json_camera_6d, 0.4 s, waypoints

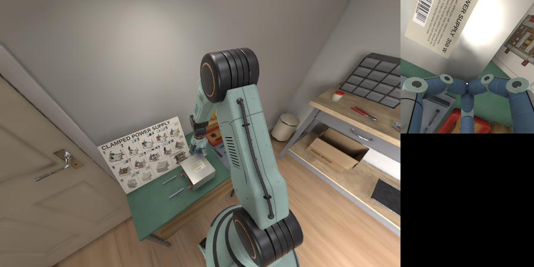R -5 114 813, 0 69 72, -56 -60 57, 3, tips 0 -9 132, 8 4 132, -9 5 132. Base. Camera 769, 0 -68 -73
{"arm": {"position": [-0.005, 0.114, 0.813], "rotation": [-0.826, 0.411, -0.387, -0.564, -0.595, 0.572], "gripper": 0.003, "thumb": [0.000, -0.009, 0.132], "index": [0.008, 0.004, 0.132], "middle": [-0.009, 0.005, 0.132]}, "base": [0.000, 0.000, 0.000]}

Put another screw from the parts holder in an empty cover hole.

{"arm": {"position": [-0.005, 0.116, 0.816], "rotation": [-0.826, 0.411, -0.387, -0.564, -0.595, 0.572], "gripper": 0.000, "thumb": [0.000, -0.008, 0.131], "index": [0.005, 0.003, 0.130], "middle": [-0.006, 0.004, 0.130]}, "base": [0.000, 0.000, 0.000]}
